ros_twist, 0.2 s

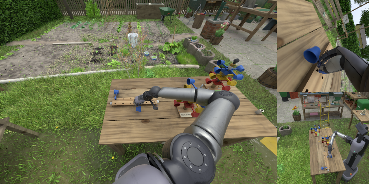R 425 -249 59, 20 -12 -97, 51 86 0, 2, tips 13 34 103, 19 49 104, 5 48 104, -8 34 50. Base. Head -33 50. Camera 115 -44 645, 54 -35 -77, -54 -84 0

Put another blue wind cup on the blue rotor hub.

twist: {linear: {x: 0.000, y: 0.003, z: 0.047}, angular: {x: 0.00, y: 0.00, z: 0.00}}
gripper: {position: 0.000}
thumb: {thumb_x: 0.000, thumb_y: 0.000, thumb_z: 0.000}
index: {index_x: 0.000, index_y: 0.000, index_z: 0.000}
middle: {middle_x: 0.000, middle_y: 0.000, middle_z: 0.000}
ring: {ring_x: 0.000, ring_y: 0.000, ring_z: -0.005}
cmd_vel: {linear: {x: 0.000, y: 0.000}, angular: {z: 0.00}}
head: {pan: 0.00, tilt: 0.00}
